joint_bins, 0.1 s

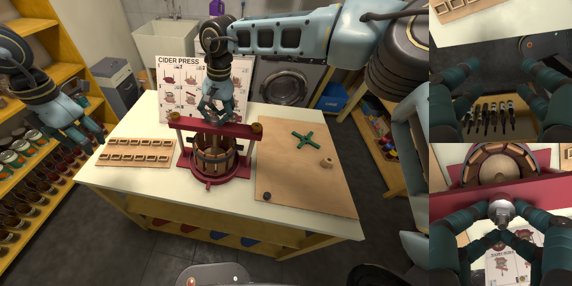R joints 121 10 -121 73 -52 78 163, 525 -40 1079, 0 2 -100, 40 92 2, 23, tips 18 -18 130, 19 21 131, -19 5 126, -19 -5 126. L joints 104 69 -85 112 -79 105 -70, 421 300 1105, 0 0 -100, -40 -91 0, 43, tips 19 30 131, 19 -30 131, -19 -29 131, -19 29 131. Torso joints 726. Base. Head -4 50. Camera 130 -4 1422, 64 -5 -77, -7 -100 0

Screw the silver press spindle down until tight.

127 128 129 128 127 128 122 22 128 119 132 128 142 136 128 136 133 128 120 133 128 128 128 128 128 128 128 99 128 128 128 128 128 128 128 128 128 128 128 128 128 128 128 128 128 128
